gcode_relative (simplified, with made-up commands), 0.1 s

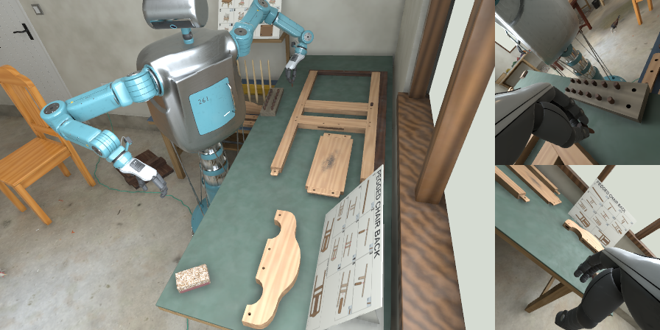R 291 -401 167, 0 0 -100, 91 42 0, 64, tips 15 7 124, 21 86 125, 5 86 125. L 43 571 102, 0 0 -100, -7 100 0, 3, tips 15 -38 124, 23 -55 126, 6 -58 125. Base. Camera 1137 -593 896, -62 44 -65, 66 74 -13

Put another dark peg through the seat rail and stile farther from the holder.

T2 G91 G1 X27.9 Y6.3 Z0.1 A0.0 B-0.1 C7.2 S0.0
